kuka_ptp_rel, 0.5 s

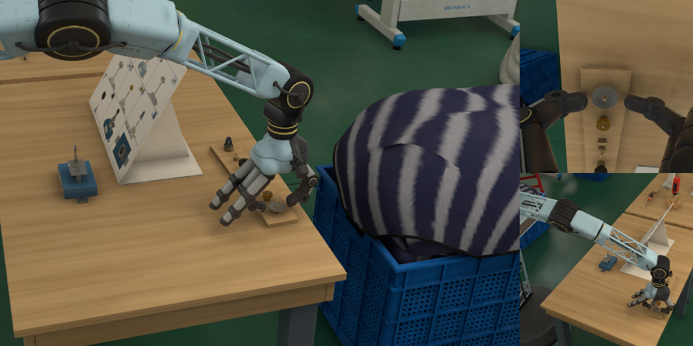R joints 21 76 33 53 -38 59 -168, 943 -110 26, 0 1 -100, -100 4 0, 46, tips 0 -36 158, 30 125 157, 0 34 160, -30 125 157. Torso joints 562. Camera 251 -1349 952, 40 76 -51, 90 -43 6

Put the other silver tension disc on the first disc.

GRIP(19.7)
SET_thumb({thumb_x 0.0, thumb_y 14.3, thumb_z -0.6})
SET_middle({middle_x 0.0, middle_y -16.2, middle_z 0.1})
